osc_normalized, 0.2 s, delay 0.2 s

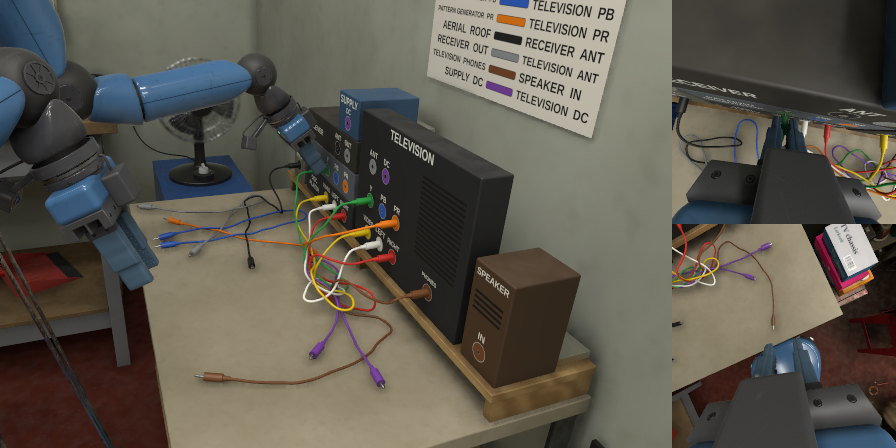R 255 -139 980, 41 -11 -91, -26 -96 0, 27. L 628 275 928, 56 0 -83, 1 -100 0, 10. Base. Camera 235 -730 1308, 37 83 -43, 92 -38 5

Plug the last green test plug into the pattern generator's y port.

[0.000, 0.000, 0.000, 0.000, 0.000, 0.000, 0.43, -0.016, 0.002, -0.001, 0.000, 0.000, 0.000, 1.00, 0.000, 0.000, 0.000]
